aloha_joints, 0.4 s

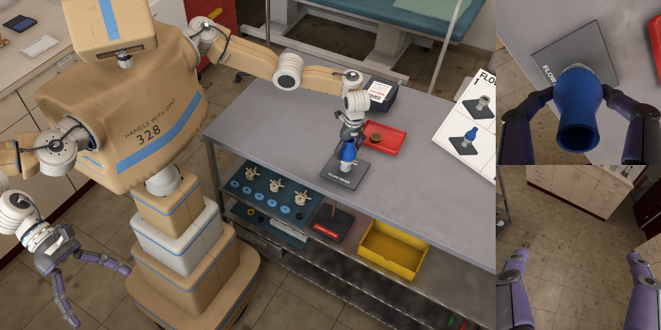R joints 57 126 -39 144 -38 -7 -163, 356 -463 1251, 87 -2 -50, 17 -92 34, 126, tips 0 -74 146, 0 74 147. L joints 59 23 6 27 -71 -83 -65, 494 423 904, 0 0 -100, 38 92 1, 52, tips 0 34 146, 0 -35 146. Torso joints 585. Base. Camera 837 -569 2042, -41 51 -76, 82 57 -6
[1.027, 0.397, 0.106, 0.475, -1.234, -1.454, -1.128, 0.42, 0.000, 0.034, 0.146, 0.000, -0.035, 0.146, 1.001, 2.197, -0.676, 2.512, -0.657, -0.119, -2.853, 1.00, 0.000, -0.074, 0.146, 0.000, 0.074, 0.147, 0.585, 0.000, 0.000, 0.000]

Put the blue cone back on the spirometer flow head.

[1.098, 0.425, -0.078, 0.365, -1.247, -1.293, -1.946, 0.30, 0.000, 0.010, 0.139, 0.000, -0.001, 0.135, 0.998, 2.196, -0.674, 2.512, -0.658, -0.120, -2.852, 1.00, 0.000, -0.074, 0.146, 0.000, 0.074, 0.147, 0.584, 0.000, 0.000, 0.000]
